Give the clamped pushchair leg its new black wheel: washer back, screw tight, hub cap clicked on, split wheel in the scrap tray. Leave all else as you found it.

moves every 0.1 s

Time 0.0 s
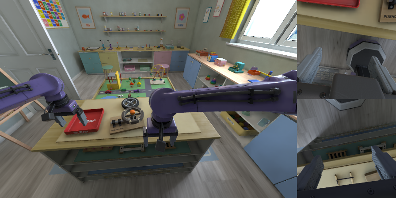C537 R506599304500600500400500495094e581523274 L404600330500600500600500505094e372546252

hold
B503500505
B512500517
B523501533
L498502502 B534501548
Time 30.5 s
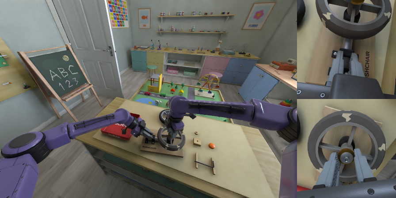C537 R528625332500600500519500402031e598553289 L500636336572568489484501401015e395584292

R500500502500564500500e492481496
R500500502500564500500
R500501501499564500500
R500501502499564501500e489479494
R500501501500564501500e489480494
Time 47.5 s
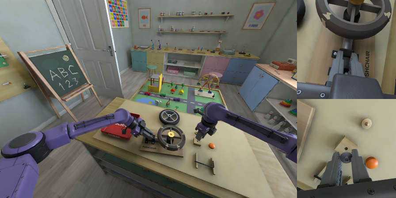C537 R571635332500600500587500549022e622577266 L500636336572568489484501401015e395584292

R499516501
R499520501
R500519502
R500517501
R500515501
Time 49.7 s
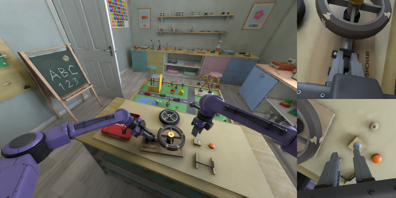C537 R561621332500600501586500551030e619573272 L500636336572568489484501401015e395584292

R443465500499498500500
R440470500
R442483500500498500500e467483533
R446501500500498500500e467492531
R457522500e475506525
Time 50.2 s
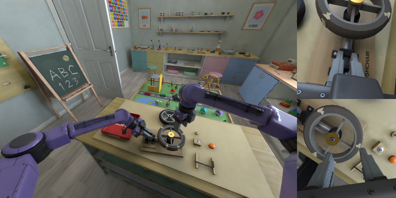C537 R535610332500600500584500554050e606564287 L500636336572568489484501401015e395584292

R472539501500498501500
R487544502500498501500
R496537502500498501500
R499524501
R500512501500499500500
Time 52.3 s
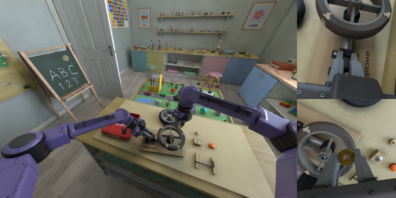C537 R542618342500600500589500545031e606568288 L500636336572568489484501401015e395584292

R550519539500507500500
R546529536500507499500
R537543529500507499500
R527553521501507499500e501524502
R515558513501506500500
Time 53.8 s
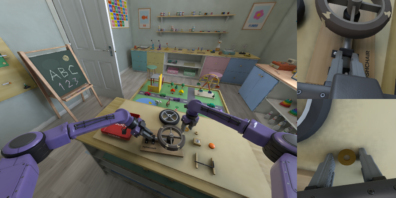C537 R563649358500600500597500526050e607581288 L500636336572569489484501401018e395584292

L501500500
L501490500499500503500
L500479500500500504500
L499467500501500509500
R500500501 L499463500502500513500
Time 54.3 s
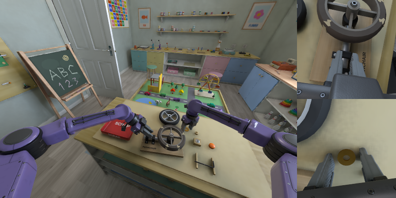C537 R563649357500600500597500526050e607581287 L500629336566574489484500401018e396578293

R500493501500498500500 L503462500503500517500e518458506
R499483502500497500500 L509465499503500518530e525460507
R497467503500496500500 L519473497503500518500
R493456506500495500500e496486503 L527480495503500518500
R484456517500495500500e483488515 L534490494503500518500
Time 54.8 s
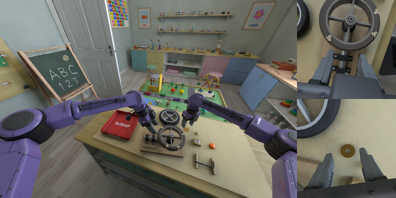C537 R561637359500600500595500531050e607578288 L507616335544589493484500401048e408561296

R473465529500495500500e469489525 L537497494503500518500
R464480539500495500500e456493532 L539502494502500517500
R459492543500495500500e446499535 L538503495503500517500
R458500544500495500500 L534503495503500517500
R459503542501495500500 L530503495503500518500
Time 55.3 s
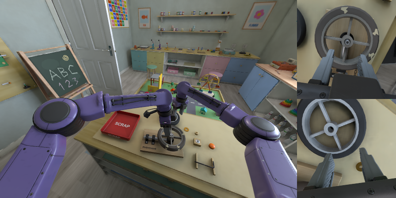C537 R546630376500600499592501538050e587576301 L523617332518598496484499401048e436553297

R467504534501495500500 L521502496503500518500
R476503525501496500500 L513501497503500516500
R487502514501497500500 L506500499503500511500
hold
hold
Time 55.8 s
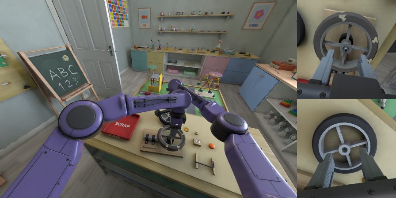C537 R538631385500600499590500543050e569577307 L528617331500600500484500401048e453551294

hold
hold
R500500500
R500499499
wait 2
R500500499
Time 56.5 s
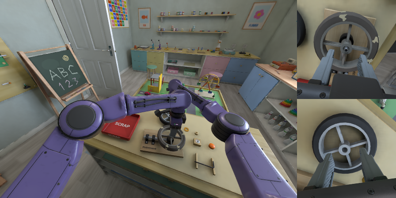C537 R538631384500600500590500543050e570577307 L528617331500600500484500401048e453551294

hold
hold
hold
R499505498500508500500 L501512500
R498512497500516500500 L501523501e502512504
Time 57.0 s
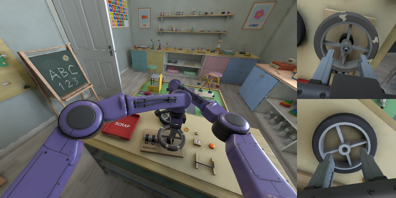C537 R538631384500600500591500541050e570577307 L528618331500600500484500401048e454551294

R497521496500522500500 L501530500e501517506
R498527498500523500500 L501528501e501515505
R499525499500524500500 L500518500
R499519499500522500500
R499510499500515500500
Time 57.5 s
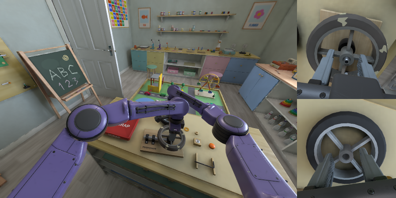C537 R537641383500600500600500507050e571579306 L528627331500600500484500401048e454556295

hold
R500501500500502500500 L500500500
hold
R500500500500500500460 L500500500500500500460
R500500500500500500460 L500500500500500500460
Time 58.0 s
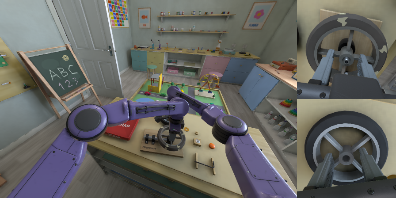C537 R537642383500600500600500501045e571580307 L528628331500600500484500401042e454556295

R500500500500500500460 L500500500500500500460
R500500500500500500490 L500500500500500500490
R500500500500500500490 L500500500500500500490
R500500500500500500490 L500500500500500500490
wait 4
L500492500
L500482500
L500471500
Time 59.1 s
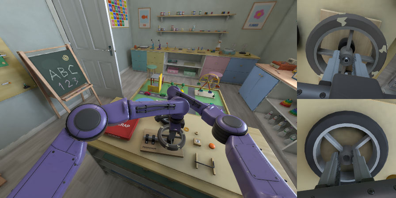C537 R537642383500600500600500501027e570580307 L528625331500600500484500401027e454555295

L499465500
L494462502
R500498499500499500500 L487462506
R500492499500496500500 L471473513e477490502
R500482500500492500500 L456488520
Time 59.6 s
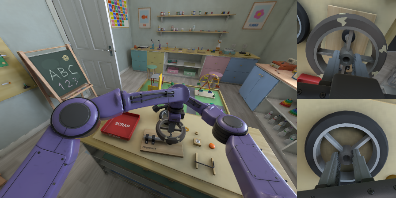C537 R537642383500600500600500502027e571579306 L524611333500600500484500401027e450548293

R499466499500489500500 L444501525
R498452497500488500500 L440509526
R497446485500488500500e516478495 L440514525e456507506
R496448472500488500500 L441516525e458511505
R494457458500488500500 L442517525e461513504
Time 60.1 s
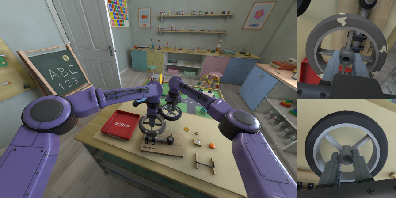C537 R536623379500600500598500520027e576571305 L499614345500600500484500401027e431550296

R493467449500488500500 L441516525e464512502
R491477442500488500500 L441517525e466513500
R490484438499488500500 L441516525e468514499
R490488437499488500500 L441517526
R490490437499488500500 L441516526
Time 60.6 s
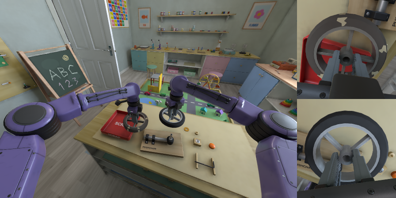C537 R532613355500600501593500538027e593565296 L473622357500600500484500401027e415556296

R490494438499488500500 L442516525
R491498441499488500500e520497485 L445515524
R493505455499489500500e515504490 L455512519
R496510470499489500500 L467509514
R498510485499492500500 L482504508
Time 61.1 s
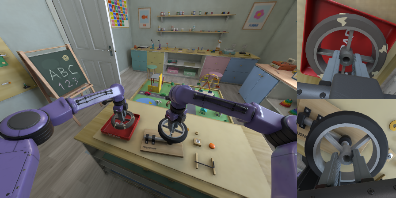C537 R528613333500600501584500554027e601565291 L451629367500600500484500401027e408562296

hold
hold
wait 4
L501498499
hold
hold
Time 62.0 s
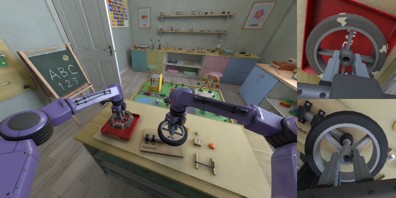C537 R528615331500600500582500557027e601566290 L449630368500600500484500401027e407562295

hold
R500504500 L500506499
R500508500 L500514499
R500512500 L500521499e499513503
R500513500 L500523500
R500517500 L500521500
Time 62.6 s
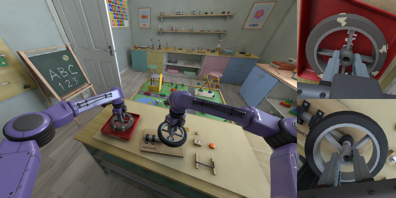C537 R528618331500600500582500557027e602567291 L449636367500600500484500401027e407566296

R500522500 L499517499
R500522500 L500510499
R500519500
R500511499 L500500500
hold
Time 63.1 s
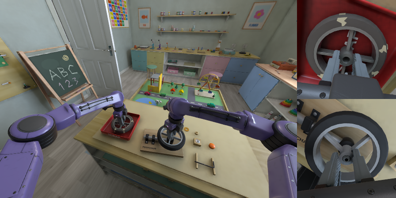C537 R528627331500600500582500557027e602571291 L449641367500600500484500401027e407568297

hold
R500500500
hold
R500501500500500500515 L500500499500500500515
hold
hold
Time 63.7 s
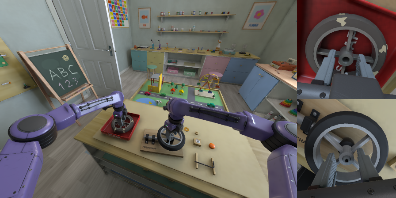C537 R528628332500600500582500557042e602572291 L449641367500600500484500401042e407568297

hold
R500498500 L500498500
R500490500500503500500 L500491500
R501481501500506500500 L501480500500500499500
R507474505500507500500e503490496 L510467495499500493500
R516473511500508500500e504492495 L521459488498500486500
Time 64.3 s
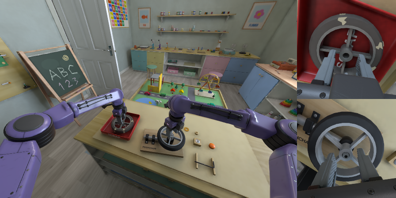C537 R529623332500600500585500552042e602569291 L450635367502600500484500401042e407565296

R531480522500508500500 L537463478497500481500
R543490532500508500510 L549473470496500479500e483498491
R551500538500508500500 L558486464496500478500
R553506539500508500500 L561493463495500477472
R551515538500507500500 L561496462495500476500
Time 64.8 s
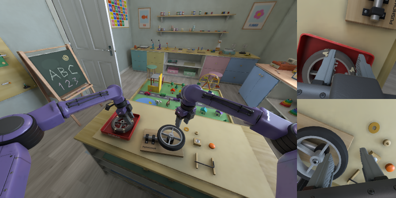C537 R547618345499600500591501541052e607569287 L471624355533594495484500401034e400564293

R547525534500507499500 L561497462496500476500
R537539528500508499500 L561500462496500477500e491521499
R527549520500508499500e502522500 L559504463496500477500
R515547512501508500500e501521501 L547517471496500478500
R507537505501507500500e501517501 L533529479497500481500
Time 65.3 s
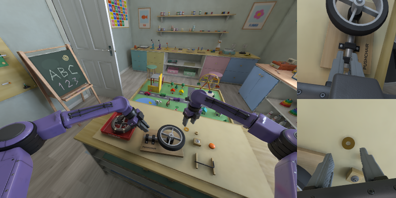C537 R562634356500600499595501530052e608577286 L496625338562577489484500401014e396573292

R502520502501505500500 L517533489498500487500
L508530494
L502524499
L501518499
L500510500
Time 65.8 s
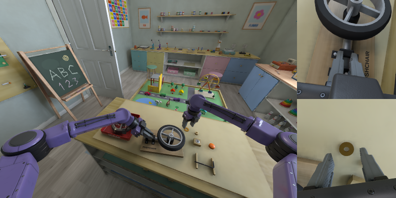C537 R563640357500600500597500526052e608579287 L501636336571569488484500401015e396582293

L500510500
hold
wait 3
R500501502
R500502503
hold
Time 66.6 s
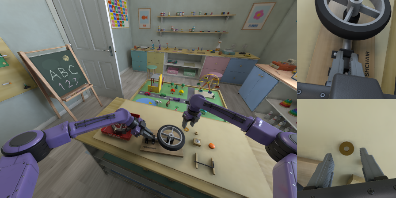C537 R563640357500600500597500526052e608579287 L501636336572569488484500401015e396583293

hold
hold
R500507501500500500492
R500513501
R500520501
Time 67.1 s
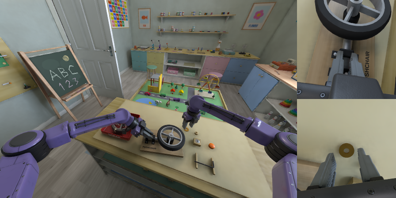C537 R563643358500600500597500526044e608580287 L501636336572569488484500401015e396583293

R500523501
R500520501
R500515501
R501509501
hold
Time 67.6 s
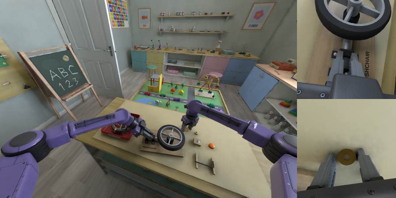C537 R563649358500600500597500526043e607582288 L501636336572569488484500401015e396583293

hold
R500502502500500500460
R500502502499500500460
R500502501499500500468
hold
hold
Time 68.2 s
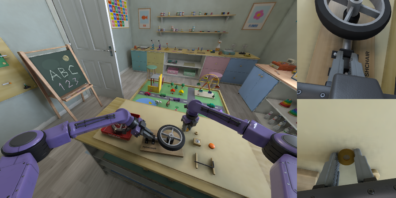C537 R563649358500600500597500526031e607582288 L501636336572569488484500401015e396583293

hold
R500493501500497500500
R500482501500495500500
R499463501500493500500e502490498
R496450499500492500500
R489443493499492500500
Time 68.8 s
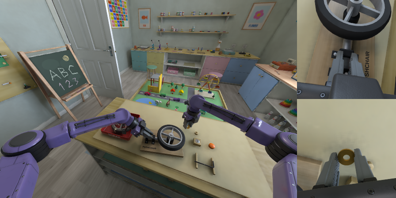C537 R562638357500600501594500533031e608579287 L501636336572569488484500401015e396583293

R480444487499492500500
R469454478499492500500
R459465471499492500500
R452477466499492500500e493488505
R449485463499492500500
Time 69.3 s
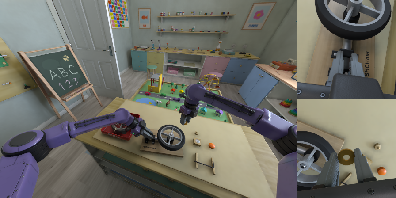C537 R548618347500600501590500544031e607570287 L501636336572569488484500401015e396583293

R448493463499492500500
R450499464499492500500
R462508472499492500500
R475513482500493500500
R488512492
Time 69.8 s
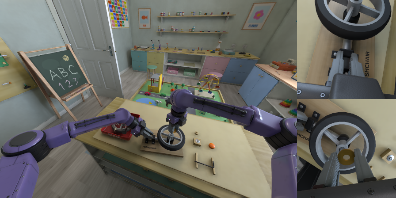C537 R530618333501600500584499555031e602567291 L501636336572569488484500401015e396583293

R495507498499498501500
hold
hold
R500501502500500500500
R500502502
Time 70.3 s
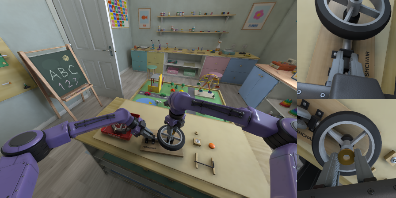C537 R528620332500600500583500556031e602568292 L501636336572569488484500401015e396583293

R500508502
R500515502e501510501
R500518501e500512502
R500516501
R501511501
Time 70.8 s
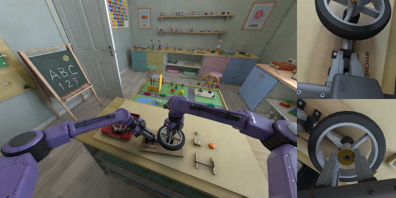C537 R528625332500600500583500556031e602571292 L501636336572569488484500401015e396583293

R501506502
hold
hold
hold
R500502501500500500513
hold
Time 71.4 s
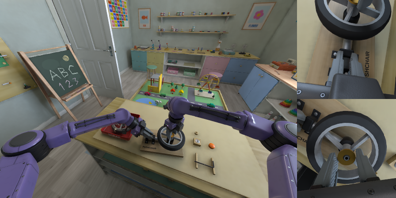C537 R528626332500600500583500556044e602572292 L501636336572569488484500401015e396583293

R500500501
R500493502500503500500
R502485502500507500500
R509481502500509500500
R520482502500510500500
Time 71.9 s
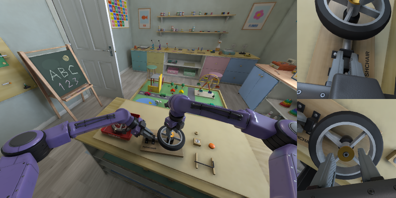C537 R529622332500600501586500551044e602569291 L501636336572569488484500401015e396583293

R535489502499510500500
R549496502499510500500
R558502502499510500500e532510467
R561506502500510500500
R561511502500510500500
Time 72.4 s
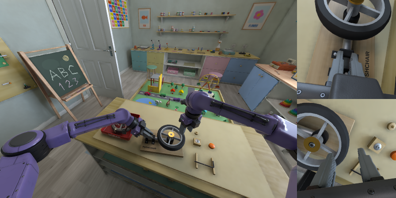C537 R549620332499600500593500537044e614570279 L501636336572569488484500401015e396583293

R558516502500510499500
R550526502499511499500
R540535502499511499500
R526535502499510500500
R513529502500509500500
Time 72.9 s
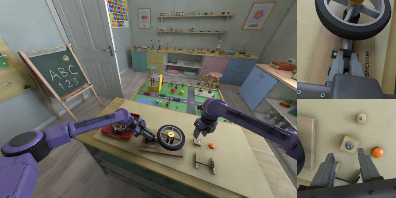C537 R570631332500600500598500522044e622576267 L501636336572569488484500401015e396583293

R505517501500506500500
R501509501
hold
hold
hold
R500506502500500499488
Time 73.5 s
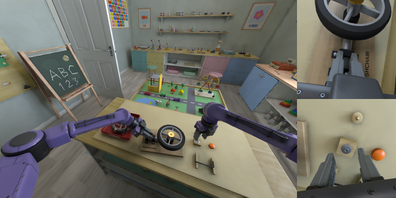C537 R571635332500600500599500516044e622577266 L501636336572569488484500401015e396583293

R500513501
R499520501
R499523501
R500521501
R500516502
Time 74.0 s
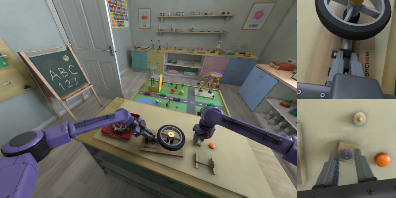C537 R571642332501600500599499516032e622578267 L501636336572569488484500401015e396583293

hold
R500504501
R500502501500500500468
hold
hold
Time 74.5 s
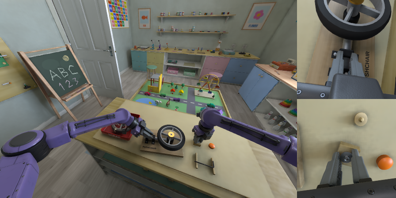C537 R571644333500600500599500516022e622578267 L501636336572569488484500401015e396583293

hold
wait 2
R501496501500492500500
R501488501500484500500e502502498
R500474502500478500500
R498463501499477500500
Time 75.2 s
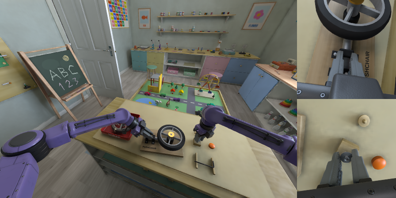C537 R571638332500600501594500535022e622578266 L501636336572569488484500401015e396583293

R487453501499477500500
R475450501499476500500
R459454501500476500500
R449463501500476500500
R441473501499477500500
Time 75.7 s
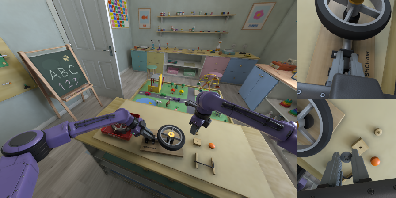C537 R556618332500600501575499566022e618572274 L501636336572569488484500401015e396583293

R438479501499477500500e469487539
R436485501500477500500e467492538
R438491500500477501500
R452501500500476501500
R468508501500478501500
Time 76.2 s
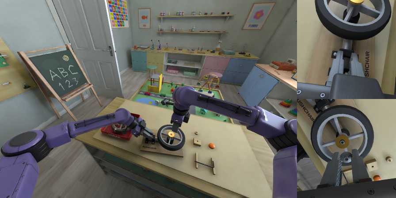C537 R531613332501600500547499588022e604567290 L501636336572569488484500401015e396583293

R485510502500485501500
hold
R499503501
R500501501
hold
R500502502
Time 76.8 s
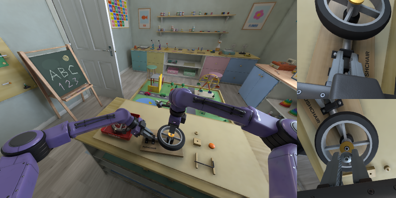C537 R528615332500600500538500592022e601569292 L501636336572569488484500401015e396583293

R500509502
R501516501
R501519501
R501518501
R500515502
